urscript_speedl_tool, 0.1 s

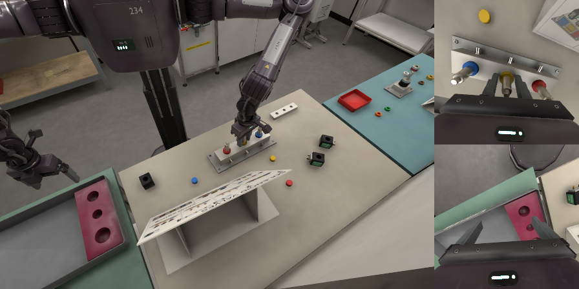R -529 618 302, 0 100 0, 98 0 18, 110. L 95 702 522, 0 100 0, -75 0 -66, 38. Base. Camera 1620, -2 81 58, 100 2 0

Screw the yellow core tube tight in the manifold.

speedl(in_tool([0.000, 0.000, 0.000, 0.00, 0.00, 0.00]), a=5) # right
rq_move(0) # right
speedl(in_tool([0.005, 0.000, -0.008, -0.01, -0.05, -2.13]), a=5) # left
rq_move(167) # left
set_base([0.000, 0.000, 0.00])
